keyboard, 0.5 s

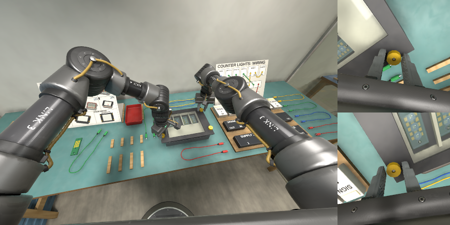R 221 595 574, 0 100 0, -100 0 5, 31. L -35 596 371, 0 100 0, -59 0 -81, 31. Base. Camera 1536, 0 74 67, 100 0 0

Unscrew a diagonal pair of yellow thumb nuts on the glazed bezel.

R> e19 x12 L> e19 x12
